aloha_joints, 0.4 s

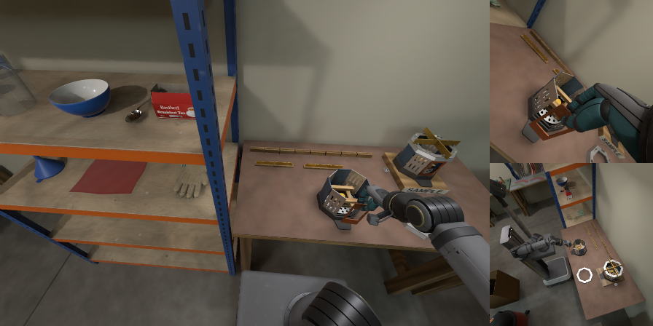R joints -45 -65 -67 139 -64 44 10, 350 -158 150, 8 0 -100, 100 1 8, 0, tips 13 34 104, 18 45 105, 3 44 105. Torso joints 516. Base. Camera 18 165 668, 68 6 -73, 9 -100 0
[-0.784, -1.140, -1.178, 2.431, -1.116, 0.764, 0.175, 0.00, 0.013, 0.034, 0.104, 0.018, 0.045, 0.105, 0.003, 0.044, 0.105, 0.516, 0.000, 0.000, 0.000]

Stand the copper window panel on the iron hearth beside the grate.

[-0.783, -1.130, -1.205, 2.445, -1.137, 0.734, 0.183, 0.00, 0.014, 0.040, 0.102, 0.018, 0.042, 0.104, 0.003, 0.042, 0.104, 0.516, 0.000, 0.000, 0.000]
